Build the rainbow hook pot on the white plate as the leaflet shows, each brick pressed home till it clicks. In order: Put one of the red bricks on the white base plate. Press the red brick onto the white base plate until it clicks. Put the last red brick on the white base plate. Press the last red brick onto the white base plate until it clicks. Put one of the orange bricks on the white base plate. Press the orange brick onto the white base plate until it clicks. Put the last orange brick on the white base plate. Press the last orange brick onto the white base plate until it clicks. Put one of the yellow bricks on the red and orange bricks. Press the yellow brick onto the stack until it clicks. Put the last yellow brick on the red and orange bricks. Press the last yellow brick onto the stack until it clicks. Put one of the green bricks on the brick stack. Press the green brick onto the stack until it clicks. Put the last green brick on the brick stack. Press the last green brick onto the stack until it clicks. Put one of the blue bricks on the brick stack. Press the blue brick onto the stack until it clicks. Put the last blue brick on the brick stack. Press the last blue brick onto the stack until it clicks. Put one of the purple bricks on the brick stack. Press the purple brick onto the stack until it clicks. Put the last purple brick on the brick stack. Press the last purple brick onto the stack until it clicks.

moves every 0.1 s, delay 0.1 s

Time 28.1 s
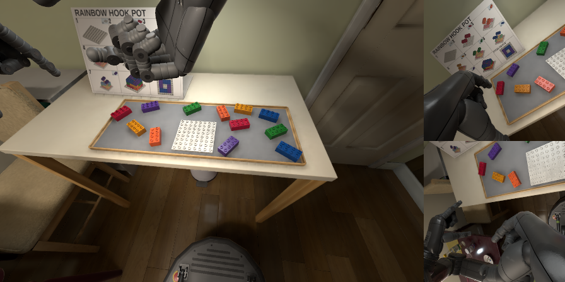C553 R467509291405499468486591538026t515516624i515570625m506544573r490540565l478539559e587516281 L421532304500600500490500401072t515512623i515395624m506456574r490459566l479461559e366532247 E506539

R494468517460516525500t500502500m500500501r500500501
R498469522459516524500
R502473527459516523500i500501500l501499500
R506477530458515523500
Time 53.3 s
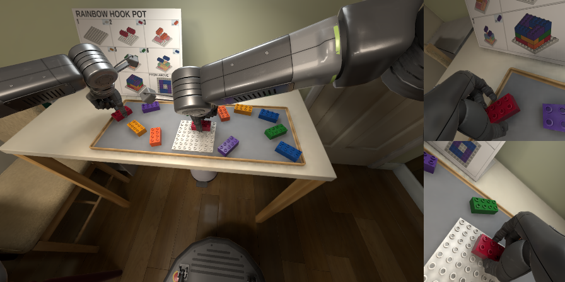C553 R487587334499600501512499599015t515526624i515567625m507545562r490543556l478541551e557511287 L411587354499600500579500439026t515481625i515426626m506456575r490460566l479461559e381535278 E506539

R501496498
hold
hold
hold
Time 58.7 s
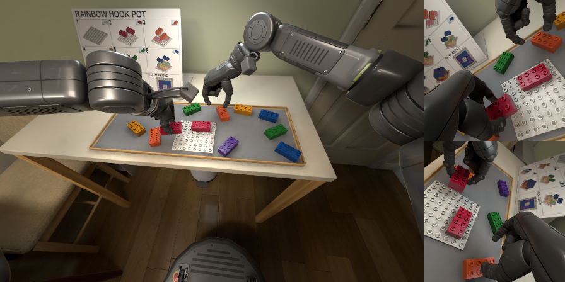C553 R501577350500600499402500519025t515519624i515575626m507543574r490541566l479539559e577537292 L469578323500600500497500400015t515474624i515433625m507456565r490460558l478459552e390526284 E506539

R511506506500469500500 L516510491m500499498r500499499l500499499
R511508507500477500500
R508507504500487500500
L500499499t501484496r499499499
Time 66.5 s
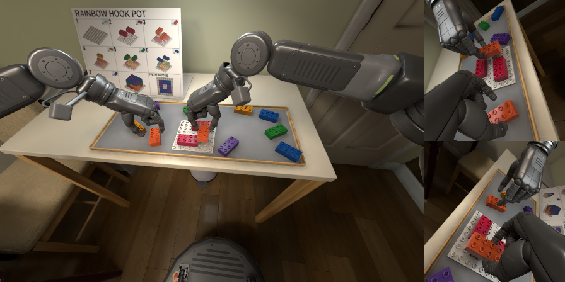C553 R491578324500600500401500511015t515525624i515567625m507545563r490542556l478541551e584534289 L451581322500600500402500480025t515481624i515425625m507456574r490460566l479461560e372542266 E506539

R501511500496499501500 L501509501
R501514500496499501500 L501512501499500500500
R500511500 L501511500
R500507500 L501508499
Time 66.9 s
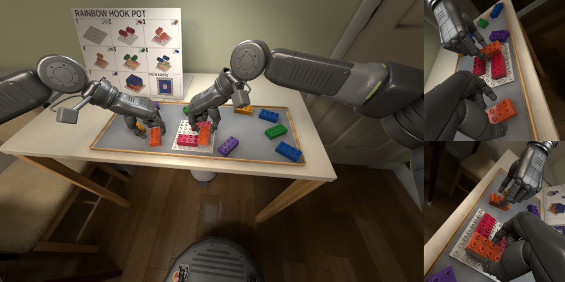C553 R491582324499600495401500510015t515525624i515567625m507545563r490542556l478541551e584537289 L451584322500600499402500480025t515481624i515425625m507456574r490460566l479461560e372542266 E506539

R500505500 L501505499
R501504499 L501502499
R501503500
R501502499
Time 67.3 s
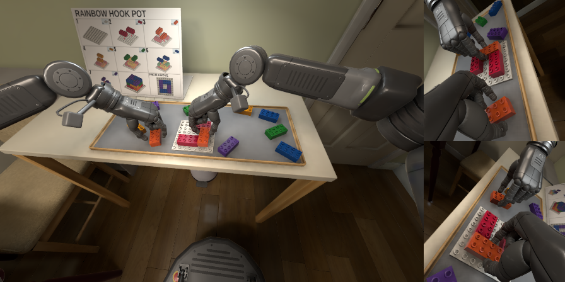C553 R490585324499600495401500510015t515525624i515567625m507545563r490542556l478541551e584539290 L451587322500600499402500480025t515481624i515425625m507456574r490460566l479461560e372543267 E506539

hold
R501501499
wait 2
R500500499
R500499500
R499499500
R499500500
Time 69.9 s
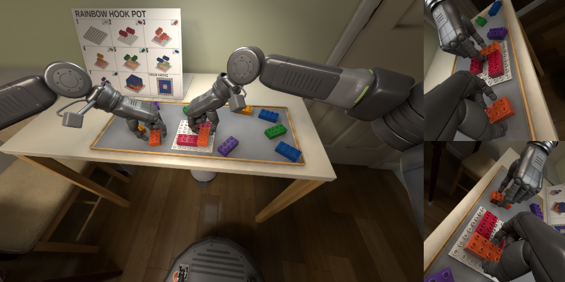C553 R489585325500600495400500510016t516524624i515565625m507545563r490542556l478541551e582540291 L451587323500600499402500480025t515481624i515425625m507456574r490460566l479461560e371543267 E506539

R498501500
R499502499
R499503499t500517496i502488497r499501499
Re500500500
hold
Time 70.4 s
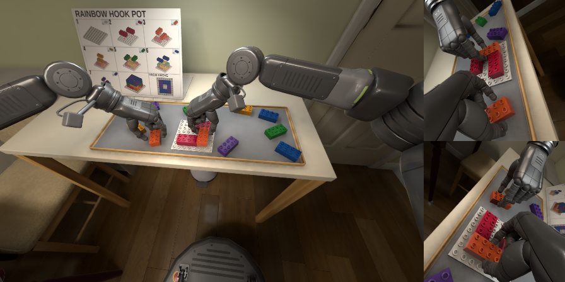C553 R489585325499600495400500510016t516523624i516564625m507545563r490543556l478541551e582540291 L451587323500600499402500480025t515481624i515425625m507456574r490460566l479461560e371543267 E506539

hold
hold
R498501500
R498500500
R498500500500499501500
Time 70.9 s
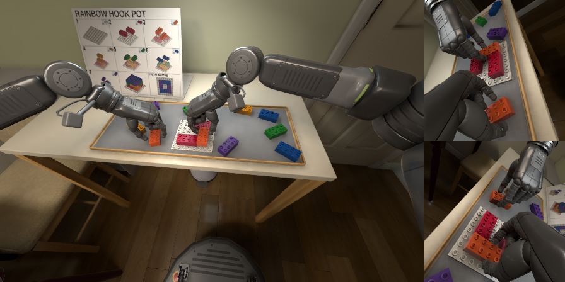C553 R489585325500600495400500510016t516523624i516564625m507545563r490543556l478541551e582539291 L451587323500600499402500480025t515481624i515425625m507456574r490460566l479461560e371543267 E506539

R498500500
R498501500
R498502499
R499503499
hold
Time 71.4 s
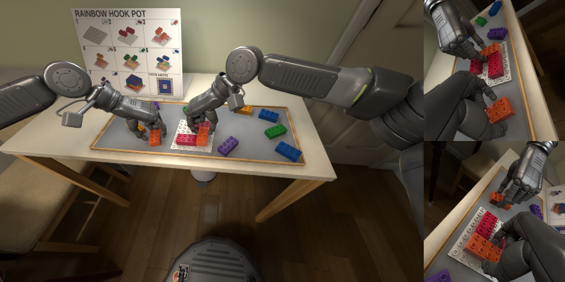C553 R489585325499600495400500509016t516523624i516564625m507545563r490543556l478541551e581540291 L451587322500600499402500480025t515481624i515425625m507456574r490460566l479461560e371543267 E506539

hold
R498501499
R498500500
hold
R497500500
R498501499
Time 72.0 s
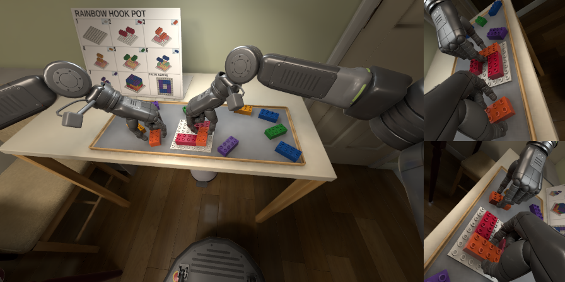C553 R488585325499600495400500509016t516523624i516564625m507545563r490543556l478541551e581540291 L451587322500600499402500480025t515481624i515425625m507456574r490460566l479461560e371543267 E506539

R498503499
hold
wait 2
R500504499t499509498i500494498
Rt499500500i500500501
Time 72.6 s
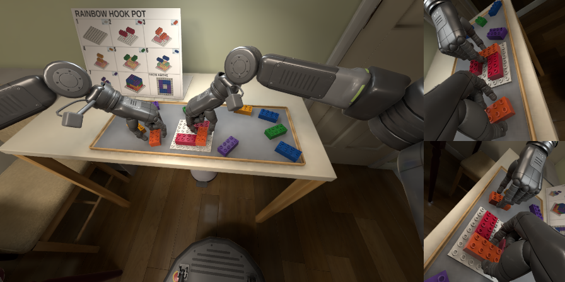C553 R488585326499600495400500509016t516523624i516564625m507545563r490543556l478541551e581540291 L451587323500600499402500480025t515481624i515425625m507456574r490460566l479461560e371543267 E506539

R501502498t500499500i500501500
R501498498t500499500i500502500
R501495498t500499500i500502500
R501494498t500498500i500503500
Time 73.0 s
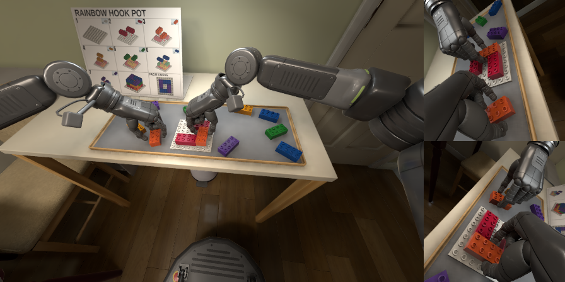C553 R488585325499600495400499509020t515520624i516566625m507545563r490543556l478541551e581540291 L451587322500600499402500480025t515481624i515425625m507456574r490460566l479461560e372543266 E506539

R501494499t500496500i500507500m500499504r500499504l500499503
R501492499t500497500i500507500m500498507
R500487499t500499500m500498507r500498507l501498506
R502482498t500502500m499500506l501499503e499489499
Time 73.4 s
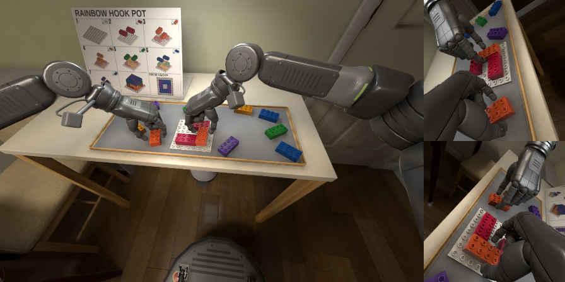C553 R488583325499600495400499509026t515517624i516573626m507543568r490542559l478540553e581539291 L451587322500600499402500480025t515481624i515425625m507456574r490460566l479461560e372543266 E506539

R509485494503501499500m499501505r500500504
R517492490505502499500r500500502l500500502
R520499489504503499500i499500500r500500502
R518504491
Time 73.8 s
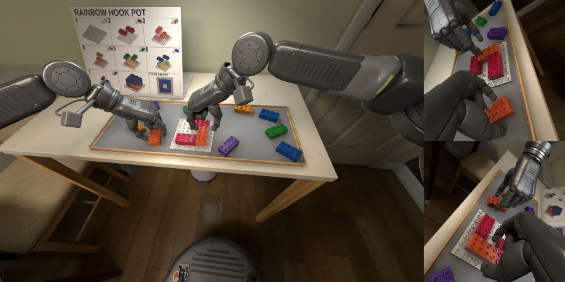C553 R492578323500600499401500510025t515519624i516574626m506543574r490541564l478539557e585535288 L451586322500600499402500480025t515481624i515425625m507456574r490460566l479461560e372543266 E506539

R510507495r500500502l500500502
R504509497
R501510499l501500501
R501512498l501500501
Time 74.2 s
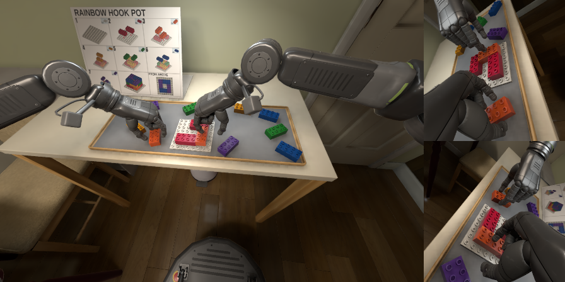C553 R495581321500600500401500512025t515519624i515574626m506543574r490541566l478539559e589536287 L451586322500600499402500480025t515481624i515425625m507456574r490460566l479461560e372543266 E506539

R502513499
R502517499i500501500
R502518500
R502518499
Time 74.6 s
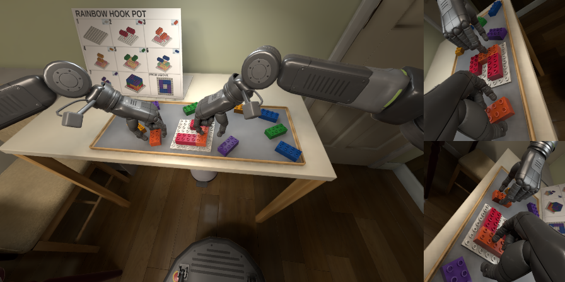C553 R495583322498600501401497512024t515519624i515572625m506543574r490541566l479539560e590538287 L451587323500600500402500480025t515481624i515425625m507456574r490460566l479461560e372543267 E506539

R503518499i500503501e498502501
Ri500504502
R504518499499500496500i500505502
Ri500506503
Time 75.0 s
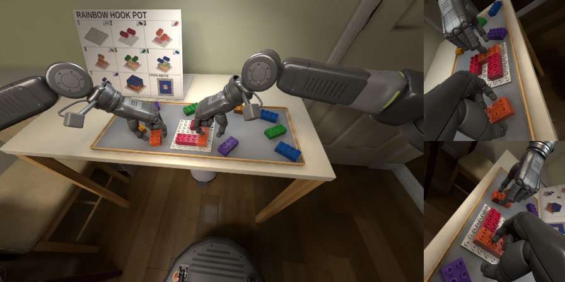C553 R495584323496600501401496512023t515519625i515571624m506544574r490541566l479539560e590539288 L451587323500600500402500480025t515481624i515425625m507456574r490460566l479461560e372544268 E506539

hold
Ri499508503
hold
R506513498i499509502 Lt501496500i500504500
R510503498i499510502 L501500501501500500500
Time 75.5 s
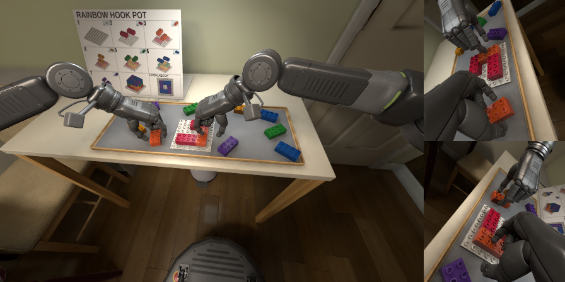C553 R495584323495600501401495512023t515519625i516571625m506544574r490541566l479539560e590539288 L451587323500600499402500480025t515481624i515425625m507456574r490460566l479461560e372544268 E506539

R510495498i499509501 Lt501496500i500504500
R507491499 Lt500496500i500504500
R505486502500502498500i500501500 Li500504500
R509483507500506499500i500496499 Lt500496500i500504500
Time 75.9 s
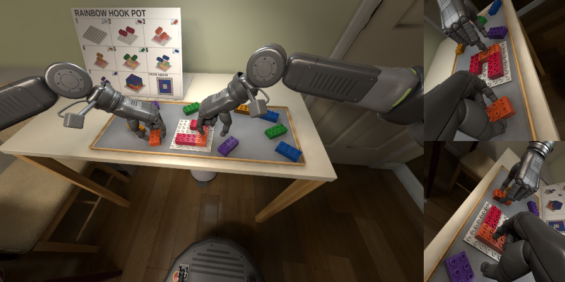C553 R498582321499600500401499512028t515519625i515581627m506544574r490541566l479539560e592537285 L451587323500600500402500480019t515476624i515430625m507456574r490460566l479461560e372543266 E506539

R514485514500514499500i500494499 Lt500499500i500501500
R517489519500524499500i500494499e508481491 L501499499t500494499i500506499m500500499r500500499l500500499
R518492521500531500500e507477490 L502495500t501488497i502512497m500500497r500500497l500500497
R518493520501534500500 L503486500t501485496i502516496
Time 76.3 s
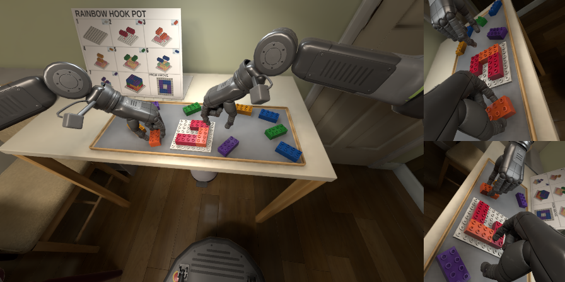C553 R502577327500600500404500529026t515519624i515576626m506544574r490541566l479539560e593532284 L451587323500600500402500480017t515475624i515431626m507456573r490460566l479461559e371543266 E506539

R517494519501534500500 L513476503500505500500m500500497r500500497
R517495519500535500500 L528472508500513500500t501485496i502516495m500500497r500500497l501499498
R517497520500535500500 L542476514500520501500m500500497l501499498e535484545
R517499520500534500500 L549485516500522501500m500500497r500500497l501499498
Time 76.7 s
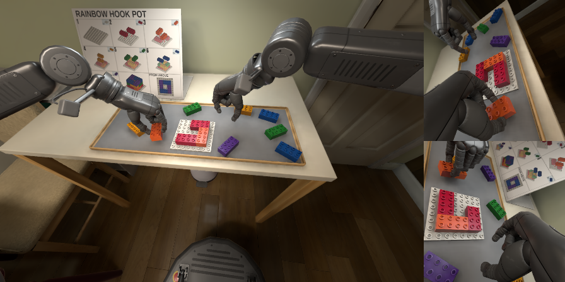C553 R509575335500600500427500569025t515519624i515575626m506544574r490541566l479539560e595524280 L456580324500600500401501487015t515474624i515433625m507456570r490460562l479460556e375541272 E506539

R517498520501535500500e489481498 L545495514500519500500t501484496i502515496m500500497r500500497l500500498
R517499519500535500500e487484500 L532506509500511499500
R516500519500535500500e483487503 L517509504500505500500m500500497r500499497l500500498
R516501519500535500500e481490505
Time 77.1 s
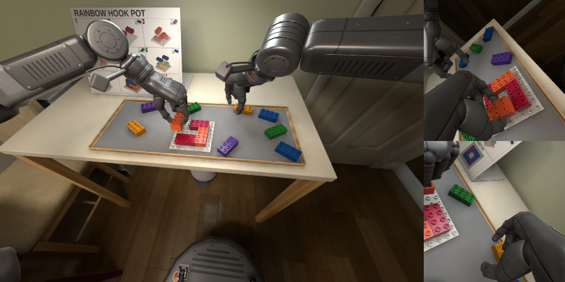C553 R515574342500600500465500594025t515519624i515575626m506544574r490541566l479539560e591516279 L471577329500600500401500511015t515474624i516433625m507456566r490460559l479460554e388538286 E506539

R516503519501534500500 L502501499
R517506520501534500500 Lm500499498r500499499l500499499
R516511519500530500500
R514516517500521500500
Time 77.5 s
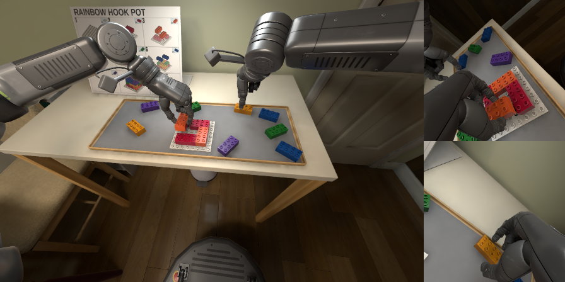C553 R521575350500600500511500599025t515519624i515575626m506544574r490541566l479539560e584513281 L473578330500600500401500513015t515474624i516433625m507456564r490459557l479459552e390538288 E506539

R511515511500511500500 Lt502484496r499498499l500499499
R506508505
hold
R501499499
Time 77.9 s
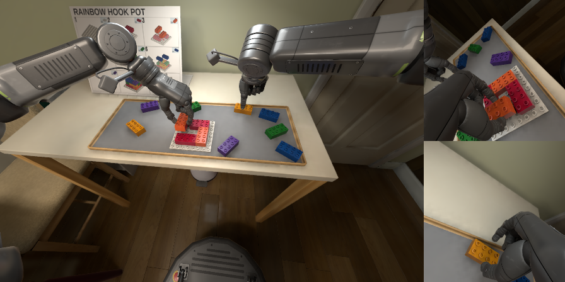C553 R525580355500600500530500595025t515519624i515575626m506544574r490541566l479539560e580516284 L473578330500600500401500512015t515474624i516433625m507455562r490457556l478458551e390538288 E506539

hold
hold
hold
R501500499500501500500
hold
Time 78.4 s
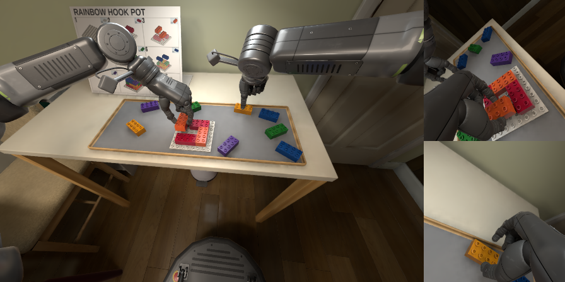C553 R525581356500600500530500595025t515519624i515575626m506544574r490541566l479539560e580516284 L473578330500600500401500512015t515474624i516433625m507455562r490457556l478458551e390538288 E506539

hold
hold
R500504498 L500501500503499499500
R500508498e497503503 L500503501505498498500
R500512498e496503503 L500507500
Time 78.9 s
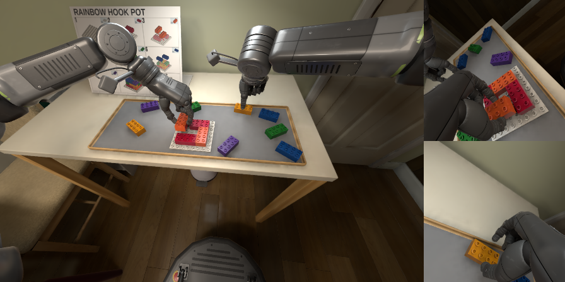C553 R525581356500600500531500595025t515519624i515575626m506544574r490541566l479539560e580516284 L473578330500600501401500512015t515474624i516433625m507455562r490457556l478458551e390538288 E506539

R500510499e497502502 L501509499502500499500
R500510499e498505503 L501511499
R501505500e499505503 L501508500
L501505498
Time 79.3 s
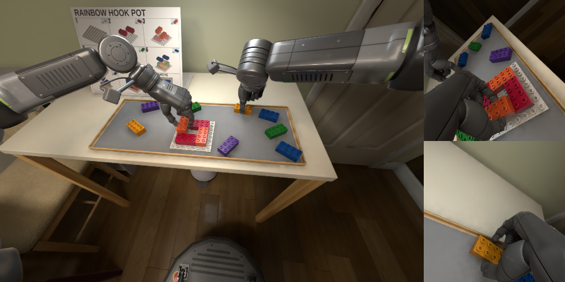C553 R525586356500600500531500595025t515519624i515575626m506544574r490541566l479539560e580518285 L473582330502600504401501511015t515474624i516433625m507455562r490457556l478458551e389540287 E506539

R501500498 L501505497
L501503498
L501502498
L501501499
